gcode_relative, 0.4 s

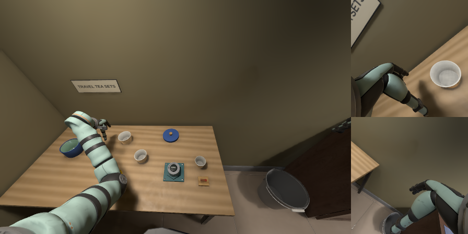R 424 -374 339, 0 0 -100, 100 0 0, 81, tips 13 -10 103, 18 89 104, 3 90 105. L 512 503 103, 0 1 -100, -93 -36 0, 58, tips 13 9 104, 13 -87 105, 5 -36 63. Base. Camera 170 18 603, 72 17 -68, 20 -98 -4

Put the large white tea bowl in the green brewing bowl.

T1 G91 G1 X-0.1 Y-0.4 Z-0.1
T2 G91 G1 X23.7 Y-61.1 Z-7.6 A0.2 B0.1 C-8.1 S57.8
